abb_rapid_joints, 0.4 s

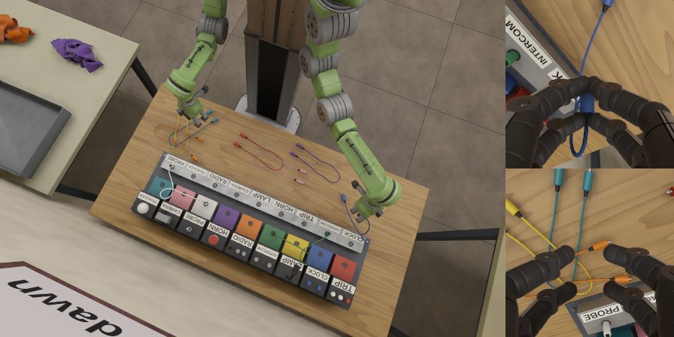R joints -7 -49 74 89 63 -151 0, 351 -163 166, 0 0 -100, 34 94 0, 23, tips 18 -20 147, 18 20 147, -18 20 146, -18 -20 147. L joints 43 3 56 51 40 -122 -37, 449 560 167, 11 15 -98, -81 58 0, 0, tips 18 3 147, 18 -6 147, -18 -11 147, -18 6 147. Torso joints 787. Base. Camera 704 236 1237, -23 -10 -97, -39 92 0
T_ROB_R: MoveAbsJ [-6.9,-48.7,74.1,88.8,63.0,-151.2,-0.3], vmax, fine, tool0;
T_ROB_R: g_MoveTo 23.4;
T_ROB_R: Set_thumb [18.4,-19.8,146.6];
T_ROB_R: Set_index [18.4,19.6,146.6];
T_ROB_R: Set_middle [-18.4,19.9,146.4];
T_ROB_R: Set_ring [-18.4,-20.0,146.5];
T_ROB_L: MoveAbsJ [43.4,2.6,55.8,51.0,40.0,-122.3,-37.4], vmax, fine, tool0;
T_ROB_L: g_MoveTo 0.0;
T_ROB_L: Set_thumb [18.4,2.7,146.7];
T_ROB_L: Set_index [18.4,-6.4,147.5];
T_ROB_L: Set_middle [-18.4,-11.1,147.2];
T_ROB_L: Set_ring [-18.4,6.4,146.7];
Set_torso [787.4];
Set_base [0.0,0.0,0.0];

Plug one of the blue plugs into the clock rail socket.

T_ROB_R: g_MoveTo 23.5;
T_ROB_R: Set_thumb [18.4,-19.9,146.6];
T_ROB_R: Set_index [18.4,19.7,146.6];
T_ROB_R: Set_middle [-18.4,19.7,146.3];
T_ROB_R: Set_ring [-18.4,-20.3,146.6];
T_ROB_L: MoveAbsJ [36.2,6.5,49.3,51.3,22.9,-107.8,-25.0], vmax, fine, tool0;
T_ROB_L: Set_thumb [18.4,-25.9,127.5];
T_ROB_L: Set_index [18.4,34.2,118.0];
T_ROB_L: Set_middle [-18.4,29.3,120.0];
T_ROB_L: Set_ring [-18.4,-31.5,119.3];
Set_base [-0.1,0.1,0.0];
